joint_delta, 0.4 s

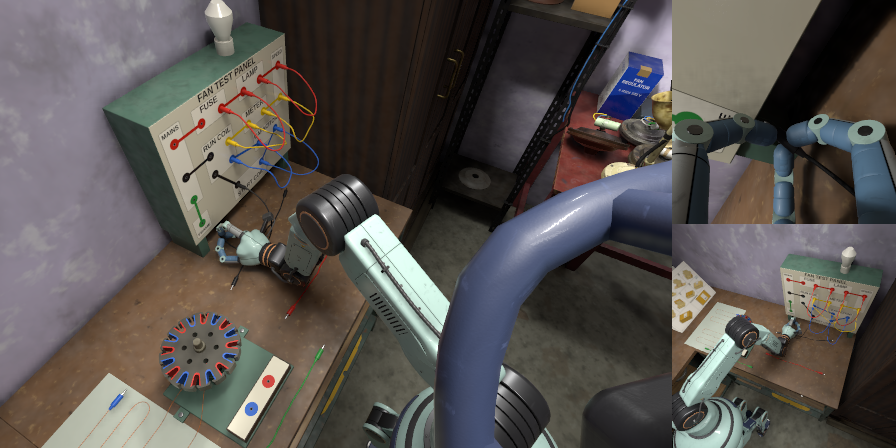R joints 21 53 103 157 67 9, 662 -180 45, 99 0 -16, -16 0 -99, 11, tips 0 -16 131, 11 5 131, -11 6 131. Torso joints 265. Base. Camera 140 236 852, 26 -58 -77, -88 -46 5

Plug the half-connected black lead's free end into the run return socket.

R498510482502527501489t500506496i489495492m511495492 B500500500
